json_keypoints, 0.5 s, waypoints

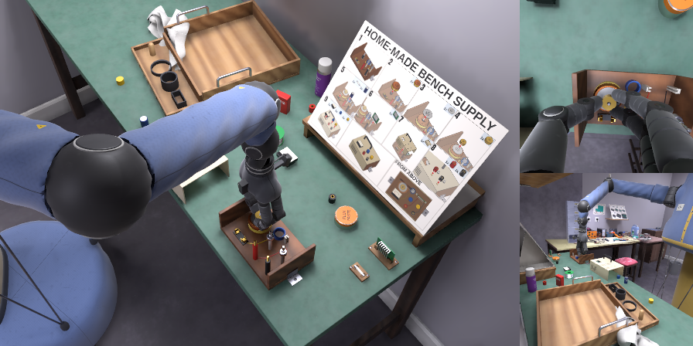R 757 -316 65, -1 0 -100, 39 -92 -1, 12, tips 0 -17 176, 15 18 177, -15 17 177. Base. Camera 608 -994 1159, 13 58 -80, 98 -22 0
{"arm": {"points": [757.4, -316.4, 185.4, 750.4, -301.2, 65.4, 762.9, -330.9, 65.3], "thumb": [0.0, -17.3, 175.6], "index": [15.2, 17.7, 177.3], "middle": [-15.2, 17.2, 177.4]}, "base": [0.0, 0.0, 0.000]}

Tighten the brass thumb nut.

{"arm": {"points": [761.1, -317.4, 185.4, 764.8, -307.9, 65.4, 756.3, -326.0, 65.3], "thumb": [0.0, -2.2, 169.2], "index": [15.2, 5.4, 172.7], "middle": [-15.2, 5.2, 172.8]}, "base": [0.3, -0.1, 0.000]}
